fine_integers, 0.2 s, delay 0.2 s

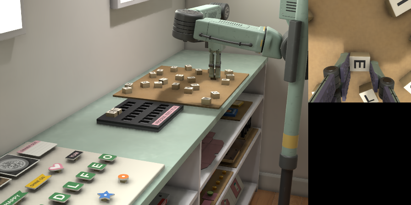R 705 -74 37, 0 0 -100, 57 -82 0, 29. Base. Camera -855 1239 547, 80 -52 -30, -54 -84 0
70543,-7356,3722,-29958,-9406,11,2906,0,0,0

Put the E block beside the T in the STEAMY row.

70261,-6233,6779,-29814,-9862,6,14,-18,16,1
